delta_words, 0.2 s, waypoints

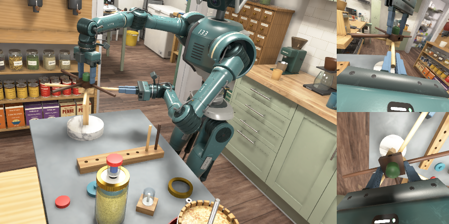R -272 453 1075, 0 100 1, 81 0 -59, 59. L -129 495 1103, -98 2 -19, -19 0 98, 11. Base. Camera 1518, 7 46 89, 99 -16 0

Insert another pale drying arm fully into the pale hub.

R right 1 up 2 tipaway 0 close 10 L down 1 away 1 tipaway 0 close 11 B500500500
